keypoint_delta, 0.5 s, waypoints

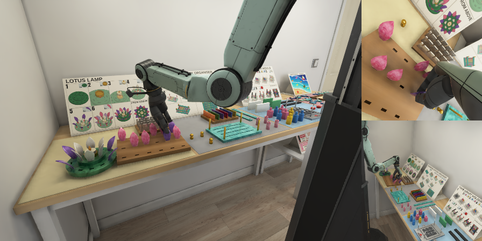R -71 301 672, 43 79 -44, -16 54 83, 0, tips 19 43 149, 22 62 150, 8 52 86, -14 49 77. Base. Camera 357, -1 36 93, 100 2 0

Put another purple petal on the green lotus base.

R484466482517501517512501516t501513496i501495498m500500494r500501495 B499500500
